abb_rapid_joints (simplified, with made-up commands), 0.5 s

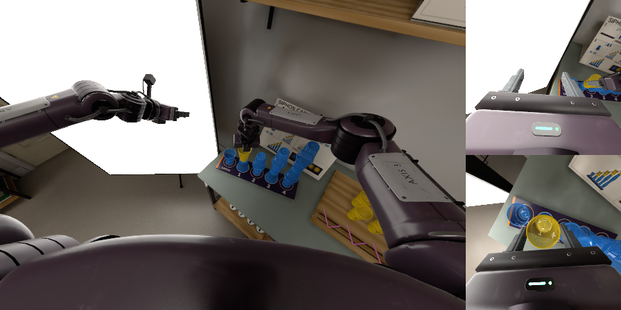R joints 80 8 -102 63 -64 -14 -40, 589 -8 944, 25 2 -97, 9 -100 0, 68. L joints 109 74 -117 114 -33 -15 -75, 598 274 1148, 72 -22 -66, -29 -96 0, 78. Torso joints 863. Base. Camera 129 9 1562, 56 5 -83, 9 -100 0
T_ROB_R: MoveAbsJ [79.8,7.7,-102.4,63.4,-63.7,-14.2,-40.4], v10, fine, tool0;
T_ROB_R: g_MoveTo 67.9;
T_ROB_L: MoveAbsJ [108.9,74.3,-116.7,113.8,-33.4,-15.3,-74.9], v10, fine, tool0;
T_ROB_L: g_MoveTo 77.8;
Set_torso [863.0];
Set_base [0.0,0.0,0.0];

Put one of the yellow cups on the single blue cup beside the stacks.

T_ROB_R: MoveAbsJ [79.3,7.5,-102.7,62.7,-63.1,-14.3,-40.8], v20, fine, tool0;
T_ROB_R: g_MoveTo 77.9;
Set_base [0.1,0.1,0.0];
